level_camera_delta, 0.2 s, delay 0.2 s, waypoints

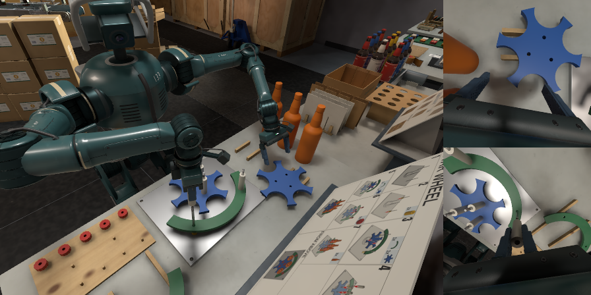R -64 512 402, 0 100 0, 25 0 -97, 20. L 257 661 720, 29 91 -30, -82 7 -56, 110. Base. Camera 724, 2 65 76, 100 -3 0

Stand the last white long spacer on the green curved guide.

R500511500500500500480 L500501500500501500500 B500500500
